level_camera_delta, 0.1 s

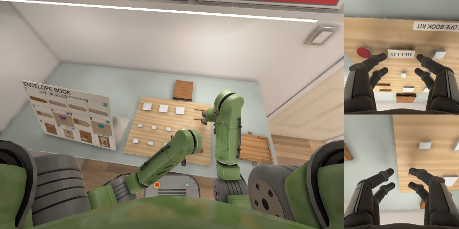R 203 625 321, 4 97 24, -99 0 15, 32, tips 18 -24 147, 18 24 147, -18 24 147, -18 -24 146. L 58 655 209, 4 96 29, -99 0 13, 64, tips 18 40 147, 18 -41 146, -18 -40 146, -18 40 146. Base. Head 0 60. Camera 695, 0 87 50, 100 0 0

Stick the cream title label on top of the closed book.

R500500500500500500501t500500500i500500499m500500499r500500500 L500499500500500500493t500494500i500506500m500506500r500494500 B500500500 E500500
